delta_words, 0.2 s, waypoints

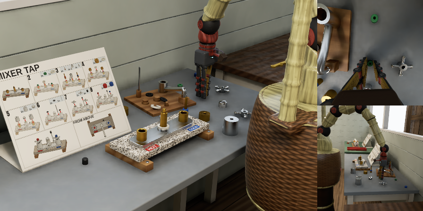R 213 785 1948, 1 100 0, 67 0 74, 19. Base. Camera 810, 2 40 92, 100 -4 0

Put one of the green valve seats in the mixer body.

R up 24 away 1 tipaway 0 close 19 B500500500
